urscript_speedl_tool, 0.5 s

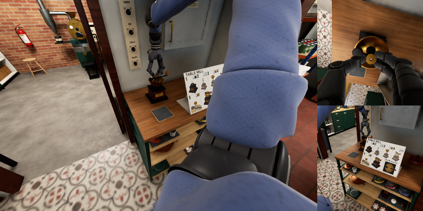R -22 359 789, -1 100 1, 80 0 60, 21, tips 0 -22 176, 15 22 177, -15 21 178. Base. Head -46 40. Camera 576, 0 65 76, 100 0 0

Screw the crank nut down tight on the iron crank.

speedl(in_tool([0.002, -0.001, 0.001, 0.00, -0.01, 1.90]), a=5)
rq_move(245)
set_thumb([0.000, 0.000, 0.000])
set_index([0.000, 0.000, 0.000])
set_middle([0.000, 0.000, 0.000])
set_base([0.000, 0.000, 0.000])
set_head([0.00, 0.00])
